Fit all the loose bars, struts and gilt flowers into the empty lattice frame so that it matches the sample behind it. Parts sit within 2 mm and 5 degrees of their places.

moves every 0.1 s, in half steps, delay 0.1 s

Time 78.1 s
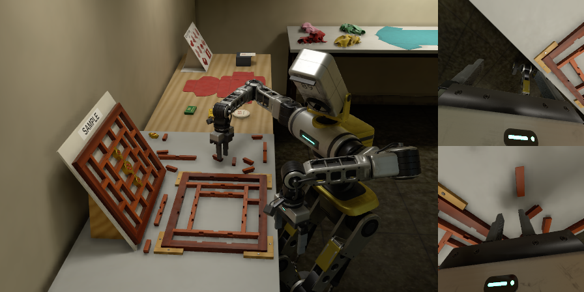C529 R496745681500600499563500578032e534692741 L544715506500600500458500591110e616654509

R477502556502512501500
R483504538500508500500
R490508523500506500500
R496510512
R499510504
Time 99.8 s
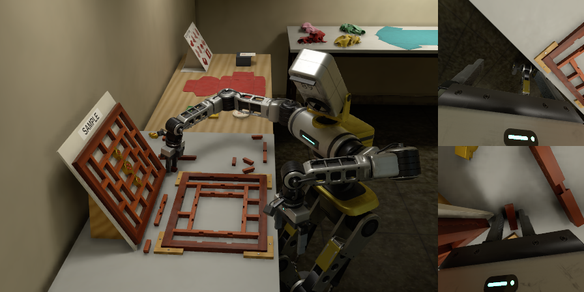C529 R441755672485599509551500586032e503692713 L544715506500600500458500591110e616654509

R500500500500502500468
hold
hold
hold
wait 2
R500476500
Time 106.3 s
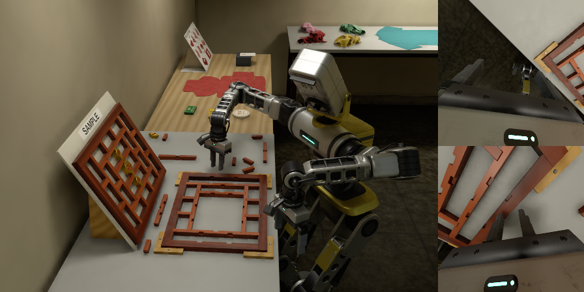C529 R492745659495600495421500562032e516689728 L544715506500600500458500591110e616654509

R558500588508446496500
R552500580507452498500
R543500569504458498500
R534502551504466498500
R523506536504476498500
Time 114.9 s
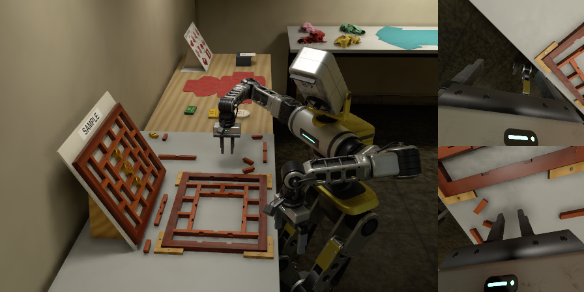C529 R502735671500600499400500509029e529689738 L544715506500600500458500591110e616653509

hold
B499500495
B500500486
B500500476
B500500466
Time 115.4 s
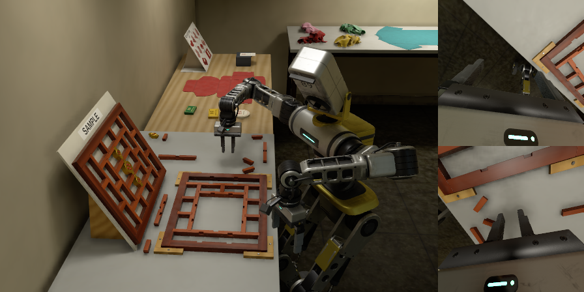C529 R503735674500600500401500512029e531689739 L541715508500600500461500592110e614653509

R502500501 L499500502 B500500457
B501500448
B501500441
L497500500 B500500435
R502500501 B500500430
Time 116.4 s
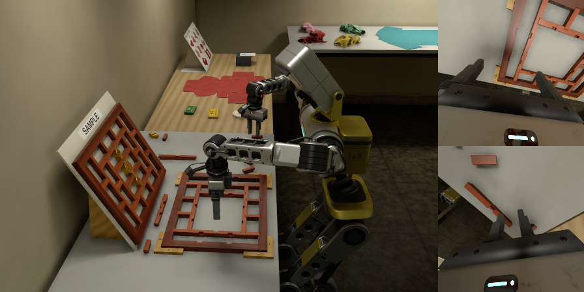C529 R535735715499600500418500557029e588689759 L490715550500600500508500600110e557653516

B501500425
B501500429
B500500434
R500500500 B500500439
B501500446
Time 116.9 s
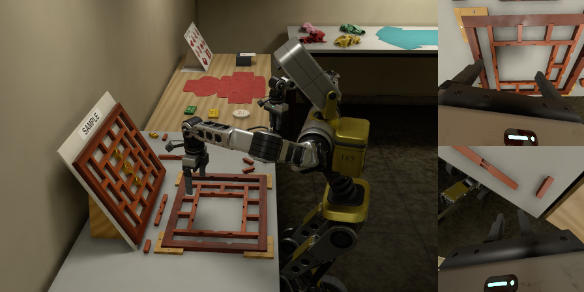C529 R561735729499600500436500577029e624689758 L473715583500600500535500594110e527653533

B501500455
B500500464
L501500498 B500500473
R498500499 B500500483
L500500497 B500500493
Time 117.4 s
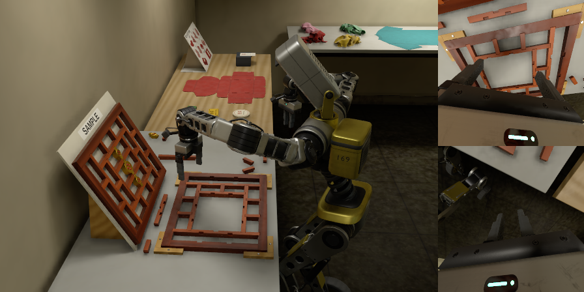C529 R576735734499600500448500585029e645689752 L468715602500600500548500588110e513653546

hold
hold
hold
hold
R482506504500508500500
R461512508500516500503
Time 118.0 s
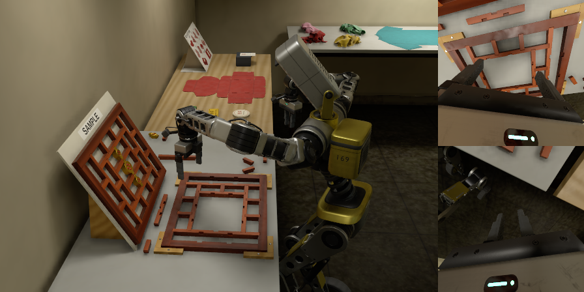C529 R576735734500600500449500586029e646689752 L467715603500600500549500587110e512653546

R439520514500524500500
R423524518500530500500
R413528521500534500500
R410528522500536500500
R418526518502532501500
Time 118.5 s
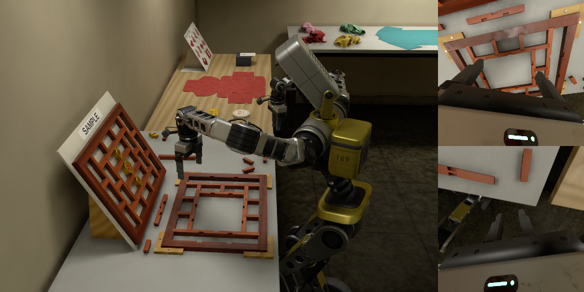C529 R559741738500600500470500596032e628688757 L467715603500600500549500587110e512653546

R429520516502528501500e433494501
R445512513500522500500e452494501
R460506509502516501500
R478508506502510501500
R488510503
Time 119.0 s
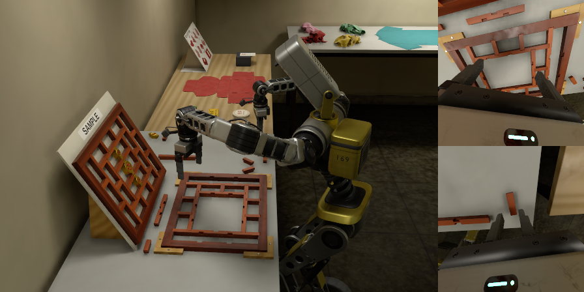C529 R541745742500600500494500600032e611688758 L467715603500600500549500587110e512653546

R494510501
R498508499
R500504500
hold
hold
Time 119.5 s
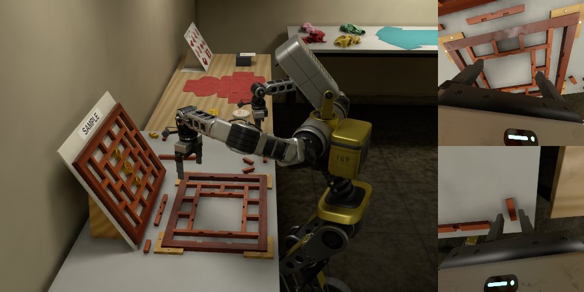C529 R540748742500600500496500600032e610689758 L467715603500600500549500587110e512653546

R499516502
R499532502
R499536502
R500530500
R500518500
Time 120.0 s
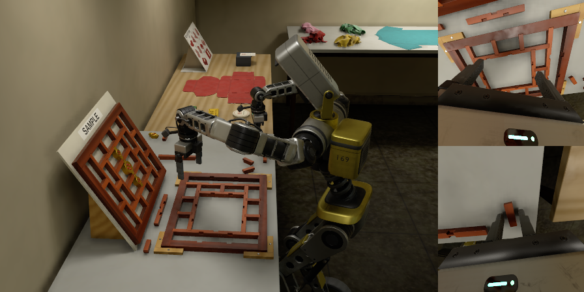C529 R539754743500600500496500600032e610691758 L467715603500600500549500587110e512653546

hold
hold
R500500500500500500468
hold
hold
hold
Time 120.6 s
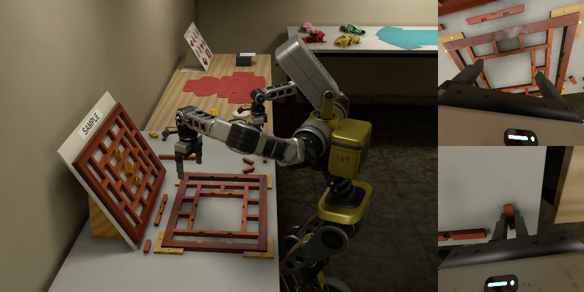C529 R539755743500600500496500600015e609692758 L467715603500600500549500587110e512653546

hold
hold
R500476500
R500454497
R497452488500494500500
R493462477500488500500
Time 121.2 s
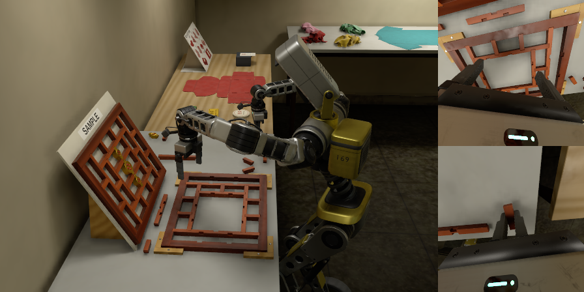C529 R539749742500600500495500600015e610690758 L467715603500600500549500587110e512653546

R486478456500482500500
R482492441500476500500
R477498424500470500500
R475498415498466499500e441492488
R474500412498464499500
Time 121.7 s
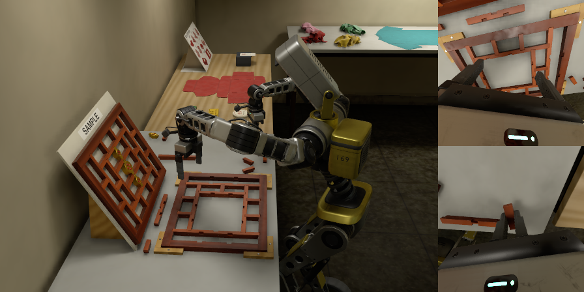C529 R535745727500600501473499596015e602689756 L467715603500600500549500587110e512653546

R474502412499462502500
R474502412499462502500
R473498414500464500500
R474500412500464500500
R474500412500464500500
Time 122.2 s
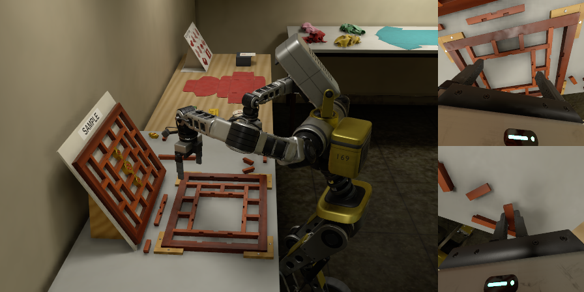C529 R527745702500600500441500581015e584688750 L467715603500600500549500587110e512652546

R473500414500464500500e433492456
R473500411499464502500
R474498412497464500500
R474498412498464499500
R473500414500464500500
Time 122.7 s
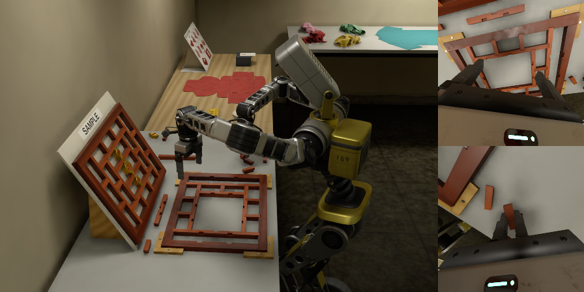C529 R520745678500600500417500556015e565687737 L467715603500600500549500587110e512653546

R474500412500464503500
R474500412499464502500
R475500415500464500500
R477500422500468500500
R480500431499472502500
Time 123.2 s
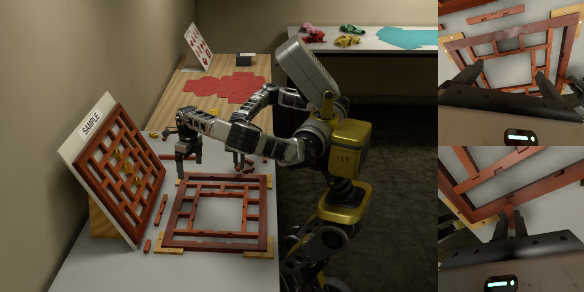C529 R513745654501600501403500525015e551688718 L467715603500600500549500587110e512653547

R484500449499480502500
R488500466499486502500
R494506478500490500500
R497510488
R498510496500498500500
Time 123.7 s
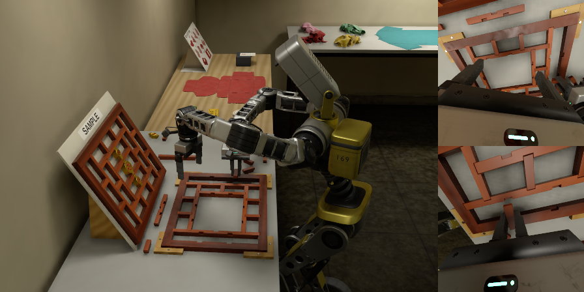C529 R510746643500600501400500509015e546688706 L467715603500600500549500587110e512653547

R500506500
R502504501
hold
R499502502
hold
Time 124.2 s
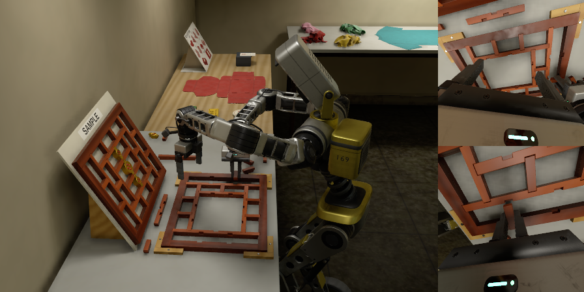C529 R510747643500600500400500509015e545689705 L467715603500600500549500587110e512653546

hold
hold
R500510500
R498518499
R498520499
R500520500
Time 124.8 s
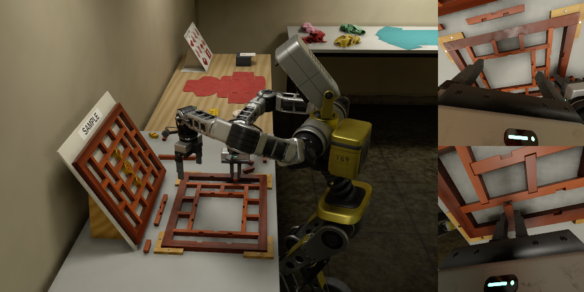C529 R510750643500600501400500509015e545690705 L467715603500600500549500587110e512653546

R500520500
R500518500
R500516500
R500514500
R500510500
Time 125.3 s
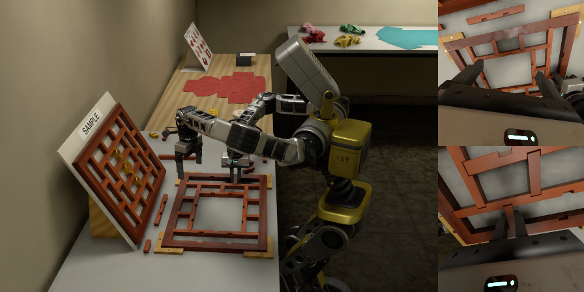C529 R510755643500600501400500509015e545693705 L467715603500600500549500587110e512653546

hold
hold
R500504500500500500514
hold
hold
hold
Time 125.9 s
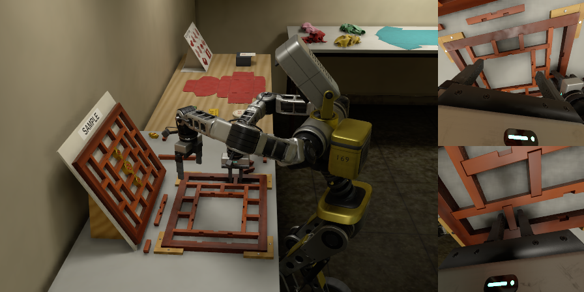C529 R510755643500600501400500509029e545694705 L467715603500600500549500587110e512653546

hold
hold
R500476500
R502454501
R504452511497494500500
R509464525494486501500
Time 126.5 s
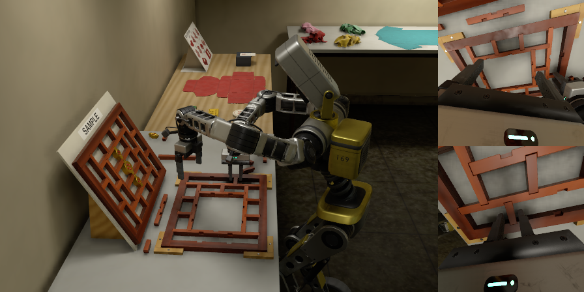C529 R510749643500600500400500508029e545691705 L467715603500600500549500587110e512653546

R516478545490474500500
R524490561486464499503
R528496575481456495500
R531500584479450494500
R533500588481446493500
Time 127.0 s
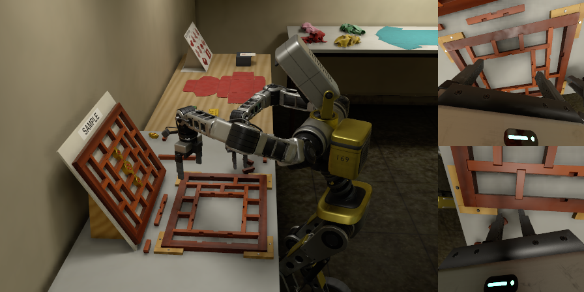C529 R516745659503599487403500477032e553691723 L467715603500600500549500587110e512653546

R534500587482448491500
R530500579483452489500
R526502568485458491500
R519500550491468493500
R515502537495478494500
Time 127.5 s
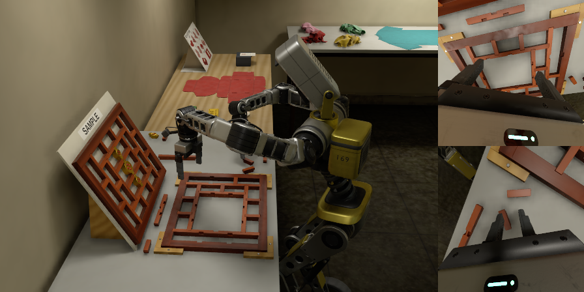C529 R524745680519595476422499437032e568697739 L467715603500600500549500587110e512653546

R508506522496488495500
R504508511497494498500
R501508506
R500508503
hold
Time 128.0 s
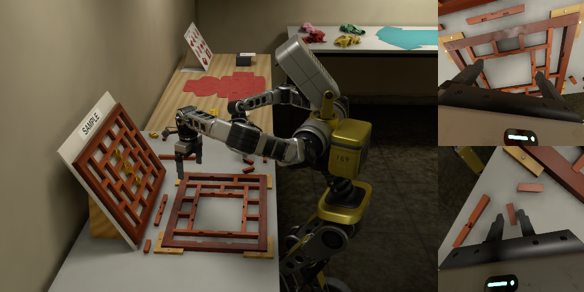C529 R525746685524594475428499431032e570698741 L467715603500600500549500587110e512653546

hold
hold
R500516500
R500532500
R500538500
R498530499
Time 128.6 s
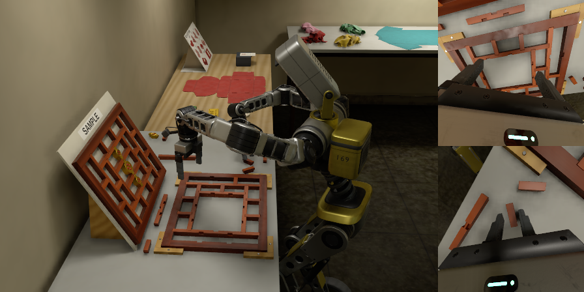C529 R526750685524594475428500431032e571700741 L467715603500600500549500587110e512653546

R500518500
R500506500
hold
R500498500500498500468
hold
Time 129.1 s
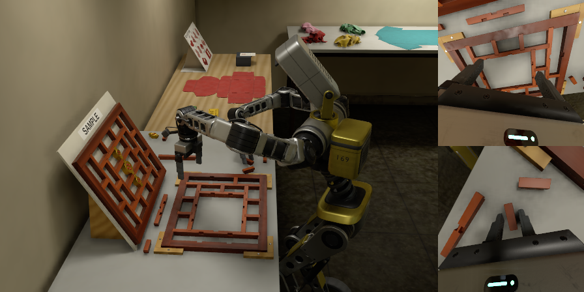C529 R525755685524594475428500431032e571702741 L467715603500600500549500587110e512653546

R500500500
hold
hold
hold
R500476500
R498454499500502500500
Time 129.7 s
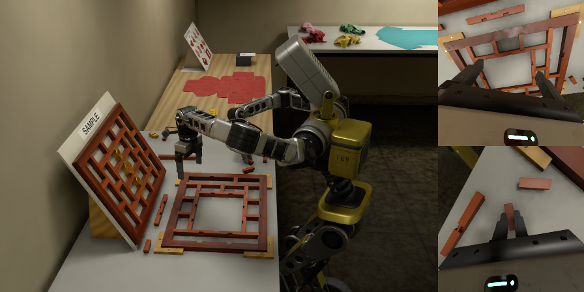C529 R525755685524594475429500430015e571702741 L467715603500600500549500587110e512653546

R492454494502506501500
R484466485500510500500
R472482471500516497500
R459494458500524500500
R448500450500530500500
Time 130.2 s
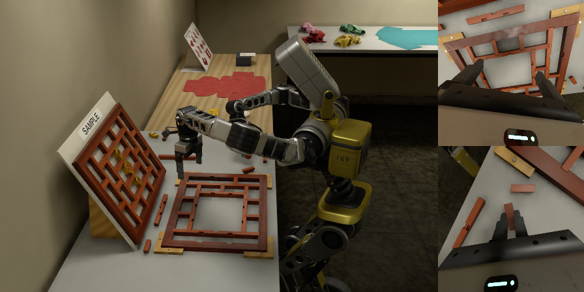C529 R522745681522594474423500436015e567698739 L467715603500600500549500587110e512653546

R443500446500534500500e461494459
R443500443499536502500e462494458
R441500442500536503500e466492459
R441500442499536502500e462498451
R441500442500536500500e466498449
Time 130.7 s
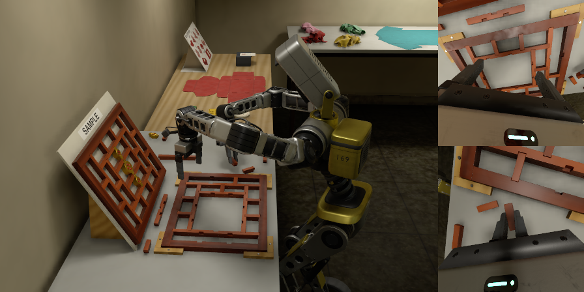C529 R507745666513594468407500463015e557696727 L467715603500600500549500587110e512653546

R441500442499536502500
R443502443499536502500
R446500448500532500500
R453500456502528501500
R464500467500522503500
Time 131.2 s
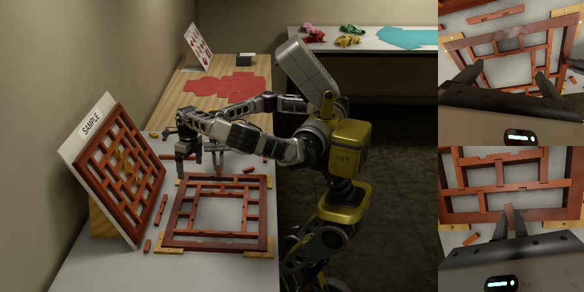C529 R491745650502594465400501496015e548696712 L467715603500600500549500587110e512653547

R477500477499514502500
R487502487500508500500
R492504491500504500500
R495504496
R500506500
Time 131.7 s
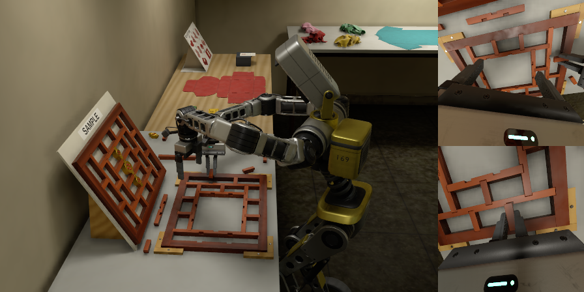C529 R485745644497594465400500508015e545695705 L467715603500600500549500587110e512653546

hold
R500502500
R500502500
hold
hold
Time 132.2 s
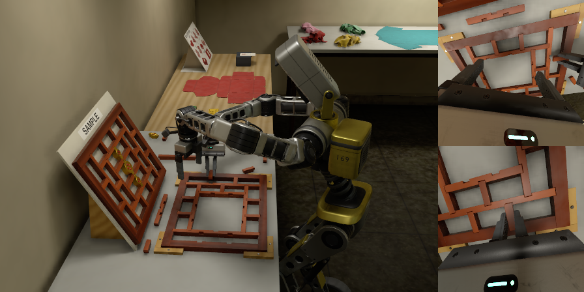C529 R485746644497594465400500508015e545696705 L467715603500600500549500587110e512653546

hold
R500508500
R501516498
R501520498
R501520498
R500520500
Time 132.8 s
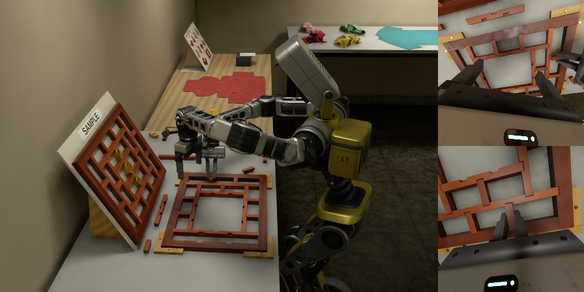C529 R485749644497594465400500508015e546697705 L467715603500600500549500587110e512653546

R500518500502502501500
R500518500
R500516500500500500500
hold
R500504500
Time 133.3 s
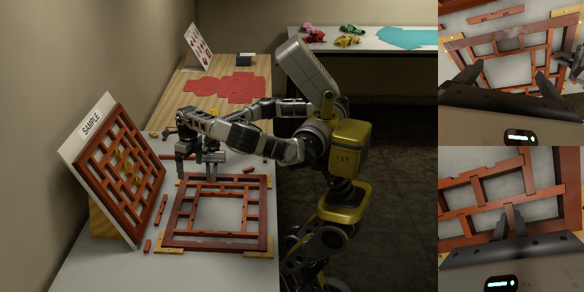C529 R485754644497594466400500509015e546700705 L467715603500600500549500587110e512653546

hold
hold
R500504500500500500514
hold
hold
hold
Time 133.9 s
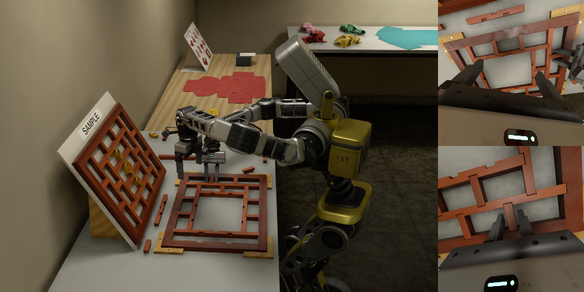C529 R485755644497594466400500509029e546700705 L467715603500600500549500587110e512653546

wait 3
L498498496
L494498488
L492496478500498503500
L489494471502496504500e513502483
L488494463e516502479
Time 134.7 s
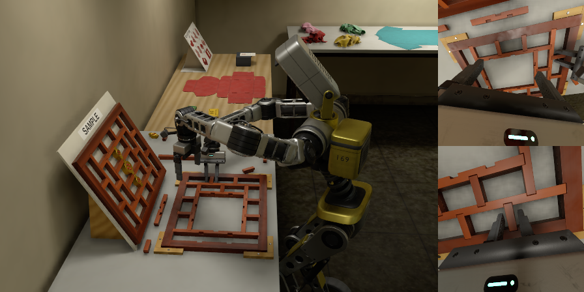C529 R485755644497594466400500509029e546700705 L466714599499600500548500588110e513654545

L486494456503498502500e517506475
L484496449503496502500e520510470
L484496445502496504500e522514469
L486500439505496504500e524520466
L488504437506498502500e525524464
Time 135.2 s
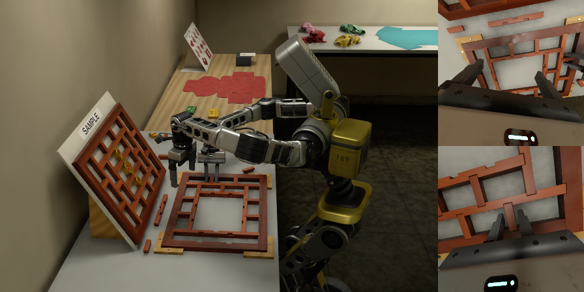C529 R485755644497594466400500509029e546700705 L462713586496600504545499589110e518656537

L490508437506500502500e524528466
L492514438506500502500e521534466
L494522442507502501500e519538469
L498530448507504498500e518542471
L499536456507508498500
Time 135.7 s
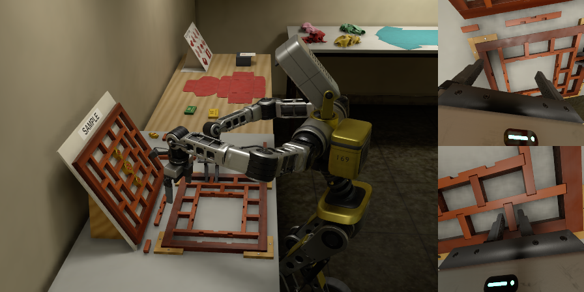C529 R485755644497594466400500509029e546700705 L460717569495599511546493589110e524665528

L498542466510512497500
L498548476510514497500e502554484
L499550489510516497500e496560489
L498550503508520496500e487558497
L495550514507524498500e480556503
